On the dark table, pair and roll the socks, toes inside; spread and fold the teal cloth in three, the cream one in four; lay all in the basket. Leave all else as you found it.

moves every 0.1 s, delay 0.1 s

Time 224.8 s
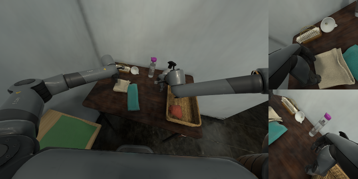C552 R543624356500600500500500600050t517514624i527580625m506580625r484580621e610533285 L459636385499598482498482402045t517484624i526423625m506422625r485423621e399569300 E503553

L487499503504518499500t500501500i500499500m500499500
L487499502504518499500
L487499502504518498500
L487499502504518498500
L487498503504519498500t500501500i500499500r500499500
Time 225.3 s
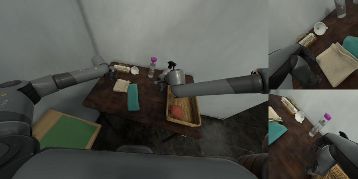C552 R543624356500600500500500600050t517514624i527580625m506580625r484580621e610533285 L452635386496599490464489407046t517485624i526422625m506422625r485422621e393566296 E503553

L486498503504519498500
L487499502504518498500m500499500
L487499502503518497500
L487499502503518497500
L489498502503516498500
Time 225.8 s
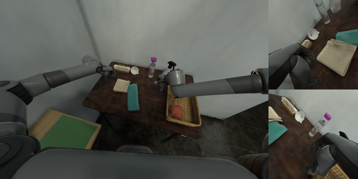C552 R543624356500600500500500600050t517514624i527580625m506580625r484580621e610533285 L445635388498600497436496423048t517485624i526421625m506421625r485421621e391564294 E503553

L492499502502512498500
L496500501500507499500
hold
hold
hold
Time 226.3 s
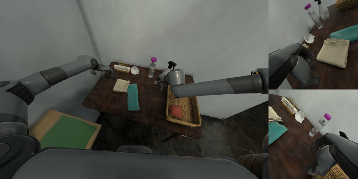C553 R543624356500600500500500600050t517514624i527580625m506580625r484580621e610533285 L441634389500600500423500436048t517485624i526421625m506421625r485421621e392565294 E503553

R495502503 L501501499501500499500
R489505507499500500500 L503502498502502499500
R480509513497500500500 L506504496502504497500e499501499
R471512518497500499500 L509505495503505495500
R464514522497500499500e466507533 L509506495504506494500
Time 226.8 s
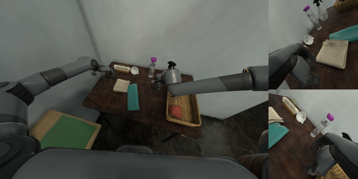C552 R538626359500600498500502600050t517514624i527580625m506580625r484580621e606535291 L443635388503600502421503439048t517485624i526421625m506421625r485421621e391565294 E503553

R459516525496500500500t500499500r500501500 L511507494505507494500
R458516526496500500500 L512508493504508493500
R458518525496500500500 L512508493504508493500
R459518525496500500500e453516523 L512508494504507493500
R459517525496500500500 L512508494504507493500
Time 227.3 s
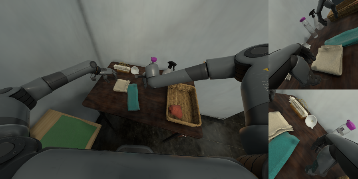C552 R514636373500599488500512599050t517513624i527580625m506580625r484581621e578543310 L450640384517598509414519452048t517485624i526421625m506421625r485421621e391572291 E503553

R463517523497500500500 L510509494503507494500
R470518519498500500500 L509511495502506494500
R481519513499500500500 L506514497502504496500
R490520507 L504518498501502498500
R496521503 L502519499
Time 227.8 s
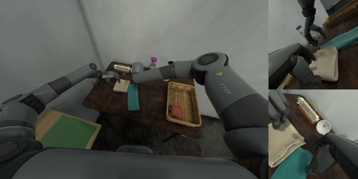C553 R498645382501598483500517598050t517513624i527580625m506580625r484581621e562552314 L455645382527596512412529462048t517485624i526421625m506421625r485421621e394579290 E503553

R499520501500500500500e492511498 L500519499
R500517500 L500516500
R500512500t500501500r500499500 L501513500
R501507499 L500507500
Rt500503500i500498500m500498500r500497500 L500504500500500500500t500498500i500502500m500503500r500502500
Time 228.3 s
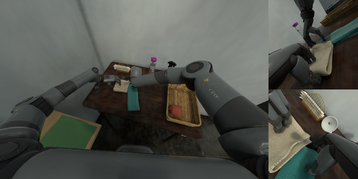C552 R497654384501598483500517598050t517513624i526579624m506580625r484581621e557559314 L456654382528595512412530463048t517485624i526421625m506421625r485421621e399584291 E503553

R501505498499500500500t500504500m500499500r501494500 L501504501500500499500t501495500i500503500r501506500
R501505498498500500500t500508500i500495500m500498500 L502504501500500498500t501490499i500506499m500503499
R501505496t501512498i499492499m500497499r500496500 L503504501501500497500t501486498i499508499m500504499r500505500
R501505495497500500500t501512498i499491499m500496499r500497500 L503504501501500497500t501488498i499507499m500505499r500504500
R501504495t501511498i499492499m500495499r500496500 L503502501501500497500t500492498i500506499m500505499r500504500
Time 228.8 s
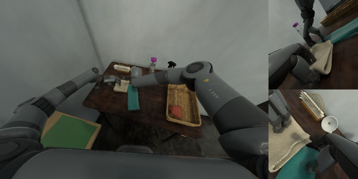C552 R497655383500599483500517599040t517521623i526577624m506577624r485574621e557559314 L457655383530595512413532463033t517476623i526427624m506424624r485427621e400585291 E503553

R500504495497500499500i500494500m500496500r500496500 L502501501501500498500t500494499i500505499m500505499r500505500
R500503496t500506499i500495500m500496500r500496500 L502501501501500498500t500495500i500505500m500504500
R500503496498500500500t500506499i500496500m500496500r500496500 L502501501501500498500m500503500r500503500
R501503496498500500500i500496500m500496500r500496500 L502501501501500498500t500496500i500505500m500504500r500503500
R501503496498500500500t501505499i500497500m500497500r500497500 L502502501501500497500t500495499i500505499m500504500r500504500
